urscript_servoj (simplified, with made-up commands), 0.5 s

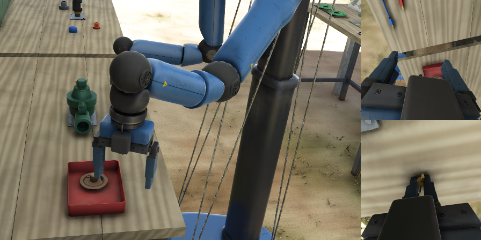R joints 22 -13 109 0 -95 -7, 332 -318 15, 0 0 -100, -27 -96 0, 16. L joints 24 47 69 0 -114 28, 628 458 269, 3 1 -100, 78 -62 1, 94. Torso joints 803. Camera 910 1146 810, -44 -76 -48, -89 45 9
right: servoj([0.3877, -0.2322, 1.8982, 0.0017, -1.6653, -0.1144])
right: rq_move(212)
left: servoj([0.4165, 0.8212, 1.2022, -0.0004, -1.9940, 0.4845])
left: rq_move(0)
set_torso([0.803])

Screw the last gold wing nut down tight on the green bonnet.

right: servoj([0.3872, -0.2289, 1.9855, 0.0018, -1.7558, -0.1137])
right: rq_move(255)
